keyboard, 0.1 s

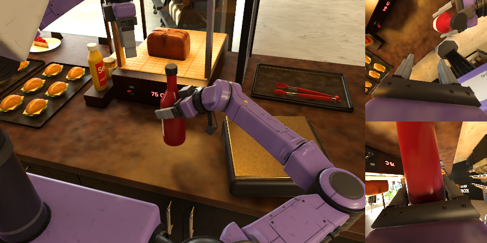R -49 506 693, -73 49 47, -54 0 -84, 77. L -149 318 708, 1 100 0, 33 0 -94, 62. Camera 728, -1 63 78, 100 1 0

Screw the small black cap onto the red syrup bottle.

R> d23 r6 s2 e2 x10 L> a8 r1 w3
